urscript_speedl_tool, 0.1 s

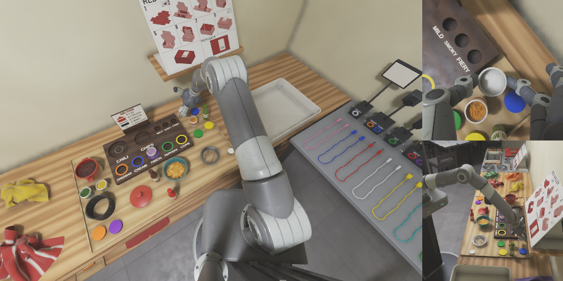R -172 820 703, -46 88 7, 15 0 99, 46, tips 0 -36 176, 30 100 173, 0 33 178, -30 100 173. Base. Camera 923, 0 86 51, 100 0 0

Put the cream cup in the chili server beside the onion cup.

speedl(in_tool([0.028, -0.104, -0.062, 0.27, 0.00, -0.55]), a=5)
rq_move(203)
set_thumb([0.000, 0.000, 0.000])
set_index([0.000, 0.000, 0.000])
set_middle([0.000, 0.000, 0.000])
set_ring([0.000, 0.000, 0.000])
set_base([0.000, 0.000, 0.00])
